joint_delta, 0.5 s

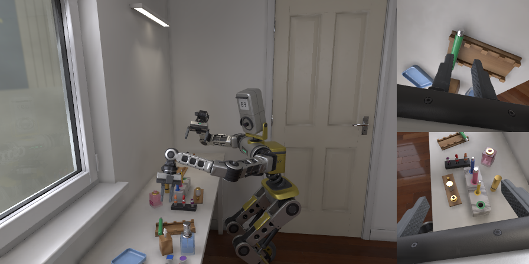R joints 85 38 -38 113 -84 82 1, 409 -50 298, 34 75 -57, 94 -32 14, 110. L joints 95 38 -74 55 -115 100 -74, 604 387 121, 19 25 -95, -98 -4 -20, 28. Torso joints 217. Base. Camera 583 1533 678, -12 -97 -21, -99 13 -3

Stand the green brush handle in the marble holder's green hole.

R500500500500501500499500 L482459457406449444432500 B500500500
